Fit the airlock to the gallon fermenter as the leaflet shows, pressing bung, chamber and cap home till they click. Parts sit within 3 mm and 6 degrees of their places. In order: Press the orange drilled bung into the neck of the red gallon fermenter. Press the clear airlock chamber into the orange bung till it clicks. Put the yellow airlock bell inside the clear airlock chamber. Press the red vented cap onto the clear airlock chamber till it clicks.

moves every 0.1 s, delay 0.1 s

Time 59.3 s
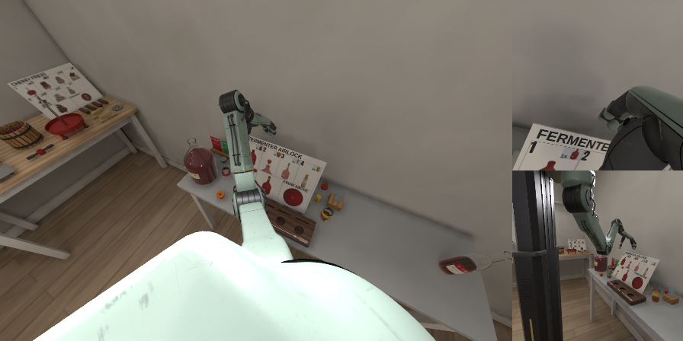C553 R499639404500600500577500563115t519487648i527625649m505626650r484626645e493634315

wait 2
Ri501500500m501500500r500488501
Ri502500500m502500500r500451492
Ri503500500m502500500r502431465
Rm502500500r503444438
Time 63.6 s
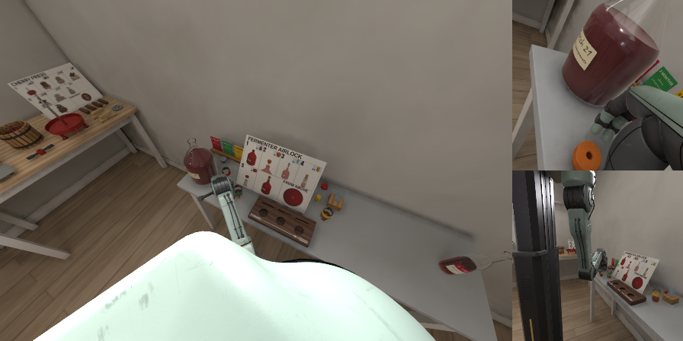C553 R450707368500600499467500594057t520518649i531595650m508595650r487548580e498666264

R500503500t500498500i500501500r500500501
hold
Rt500498500
Rt500501500i500498500m500498500
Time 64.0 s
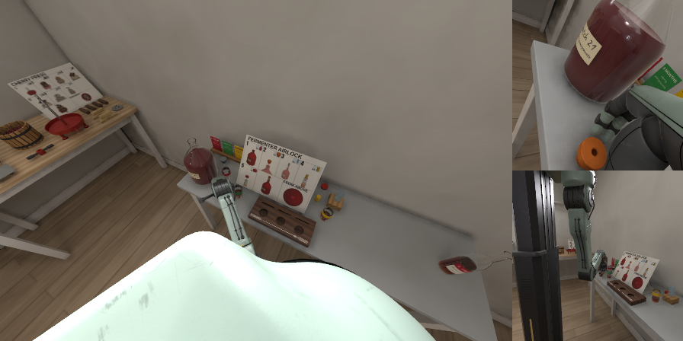C553 R450709368500600500467500594055t519519649i531593650m508593650r487548580e498666263

Rt500504500r500500499
R499500500t500501500i500499500m500499500r500501500
Rt500503500i500497500m500497500
R499499500t500506500i500493500m500493500
Rt500510500i500490500m500490500
Rt500511500i500490500m500489500r500499500
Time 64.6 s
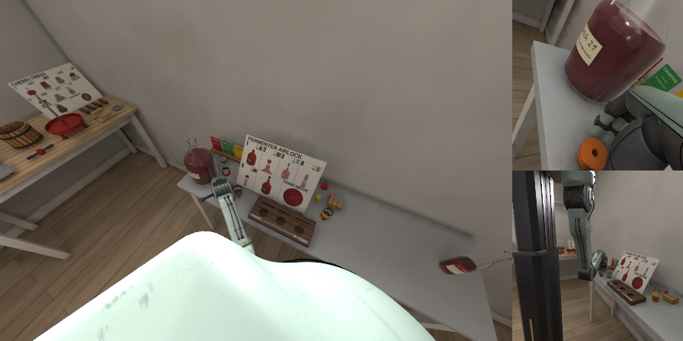C553 R449709368500600500467500594046t520523649i531589650m508589650r487549580e498666263

Rt500503499i500498499m500498499
Rt501514496i499494498m500495497r500500497
Rt502526492i498489497m500490495r500500496
R500499500t503529491i498486496m500487495
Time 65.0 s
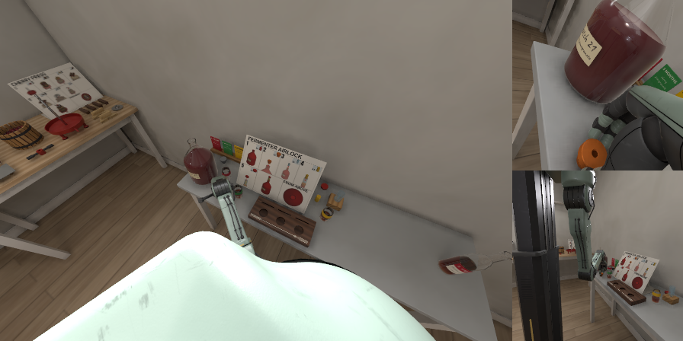C553 R449709368500600500467500594036t520529648i531583649m508583649r487548579e498666263

R499490501t503529491i498484496m499485495r500500496
R498478503
R495466507r500500497
R493457510r500501497
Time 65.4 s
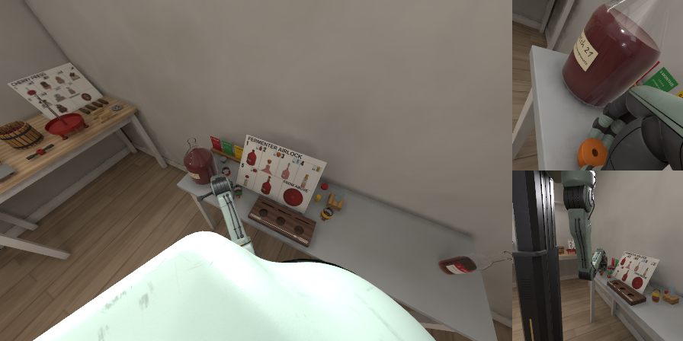C553 R449704369500600500467500594033t520530648i531583649m507582649r487549574e497666265

R491452512
R491451512500501500500t502529491m500487496r500501497
R490450513t502526492i499486496m500488496r500501497
R489451514t501520495i499489498m500491498
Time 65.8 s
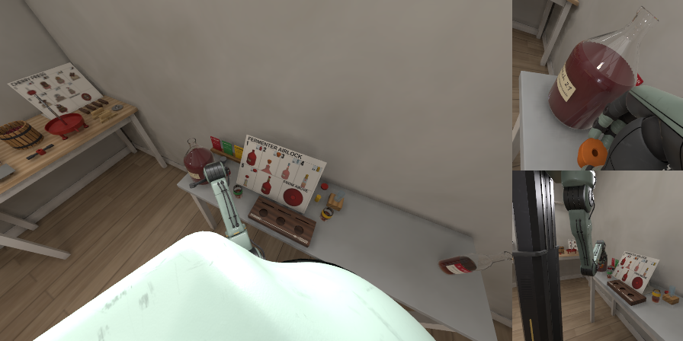C553 R446685373500600500468499595033t520530648i531583650m507582649r487550571e492662274

R488452515m500491497r499501498
R487452516499501500500r499502499
R486453518
R486454519
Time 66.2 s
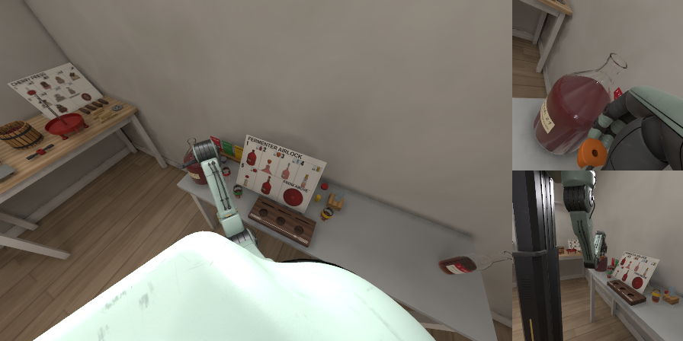C553 R440663380500600500469500595034t520530648i531583650m508583649r486551568e485654288

R485455521
R483456523
R481459525
R479463528
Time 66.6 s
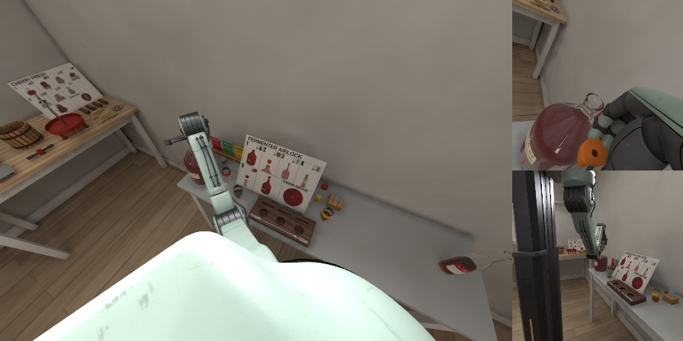C553 R433643389500600499469501595034t519530648i531583650m508583649r486552568e477640303

R477470531t502522494i498488497m500490497
R476478531501501500500t502525493i498487496m500488496
R480489525t502528492i498485496m500487496
R486497518t503530491m500486495
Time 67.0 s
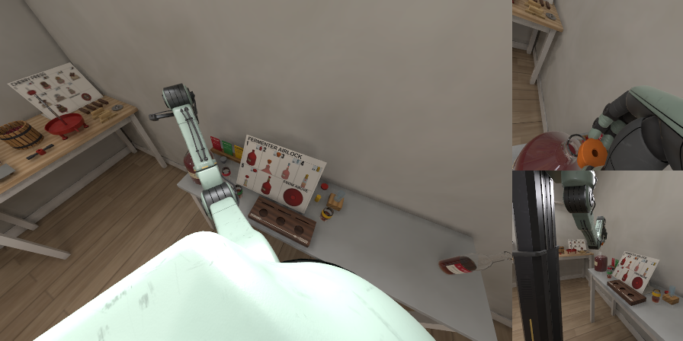C553 R423630402500600499469501595034t520530648i530583650m508582649r486552568e469623314

R494500509
hold
Rt502526492i499486496m500488495
Rt501520495i499489497m500491497r500500499
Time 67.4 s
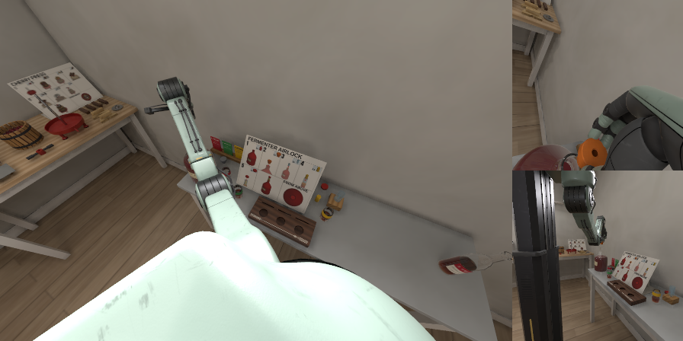C553 R420629407500600499470501595033t520530648i531583650m508582649r486552568e467618317

R499502500
R499508500500500501500
R500515499500500502500t502521495
R501518499500500502500
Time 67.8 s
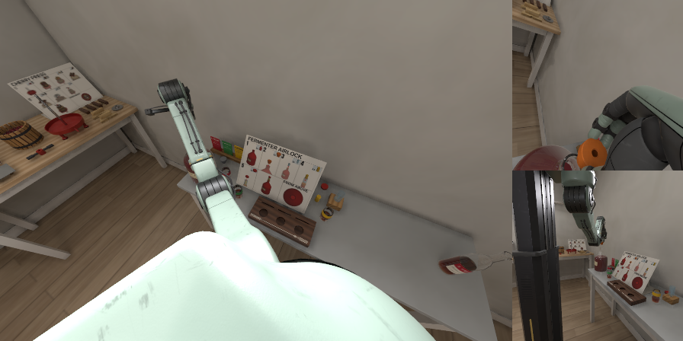C553 R419631407500600500470500595034t519529648i531582650m508582649r486552567e467620316

R501517499
R500514499499500501500
R500512500
R500512500
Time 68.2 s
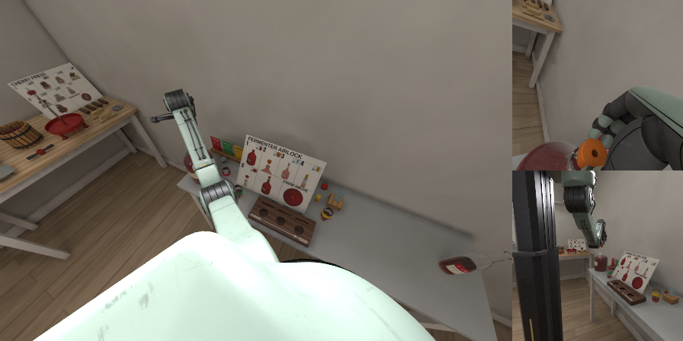C553 R419638407497600499470500595034t519529648i531582650m508582649r486552567e469624314

R501514500
R500514500
R500513500
R500509499t503523494r500500501
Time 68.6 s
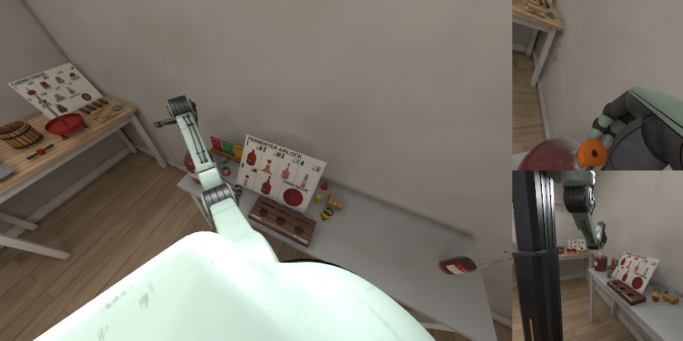C553 R419643407497600499470500595034t519529648i531582649m508582649r486552567e470626313

Rt503526492i498488497m499489496
R500508500t503528492i498486497m499487496
Rt504530491i498485496
R500507500m500487496
R500503500
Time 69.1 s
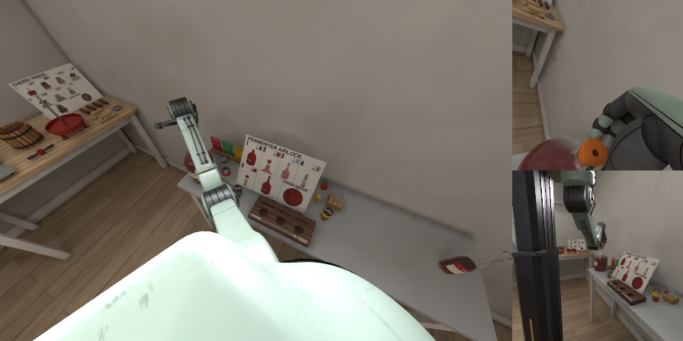C552 R419644407497600500470499595033t519530648i531582650m508582649r486552568e470627313

R500498500
R500497500
hold
hold
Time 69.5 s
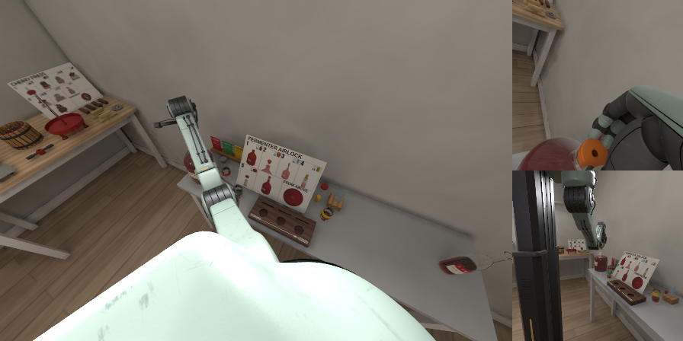C553 R420643407497600499469500595033t519530648i531582650m508582649r486552568e470626312

Rt502515496i499492498m500493498
Rt500499500i500499500m500499500
Ri500501500m500501500
hold
Rt500501500i500501500m500501500
Rt500499500i500501500
Rt500495500i500505500m500505500
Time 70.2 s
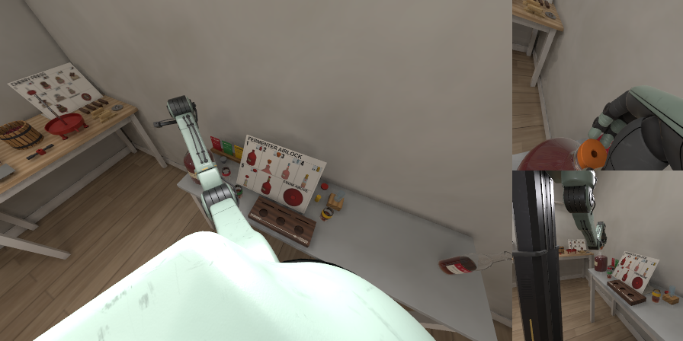C553 R419643407497600499470500595038t519527649i531585650m508584650r486552568e470626313

Rt500493500i500506500m500507500r500498505
Rt500496500m500505500r500499506
Ri500501500r500499506
Rr501499506
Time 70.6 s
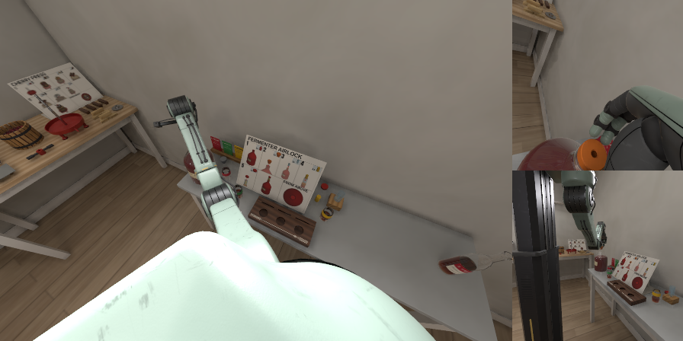C553 R419643407497600499470500595050t519521649i531590650m508591650r486551573e470626313

Rr501498505
Rr500498504
Rr500499502
hold
R503496500i500501500
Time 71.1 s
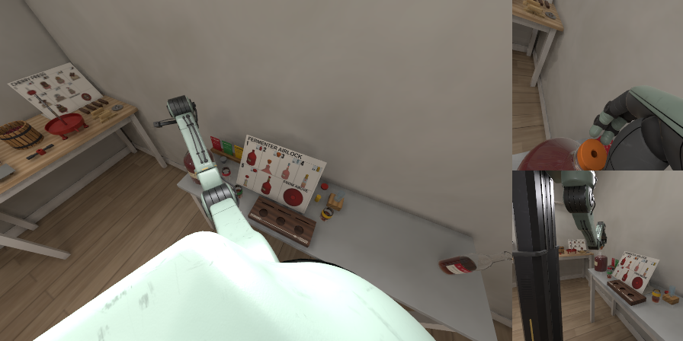C553 R419643407497600499470500595050t519521649i531590650m508591650r487548579e470626313

R507489500
R520487500t500497500i500503500m500503500
R538491500
R550496500500499500500
